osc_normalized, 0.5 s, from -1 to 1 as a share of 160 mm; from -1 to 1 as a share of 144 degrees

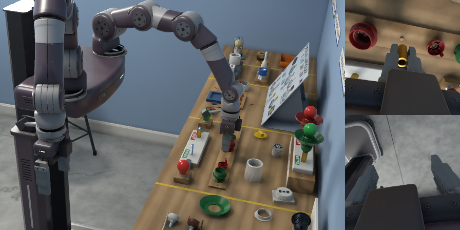R 189 -523 1067, 0 0 -100, 0 -100 0, 94. L 549 105 867, 0 0 -100, 1 -100 0, 17. Base. Camera 690 -1415 1792, -20 86 -47, 97 25 5

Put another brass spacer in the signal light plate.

[0.000, 0.000, 0.000, 0.000, 0.000, 0.000, -1.00, -0.493, -0.119, 0.185, 0.000, -0.001, 0.004, 0.76, 0.000, 0.000, 0.000]
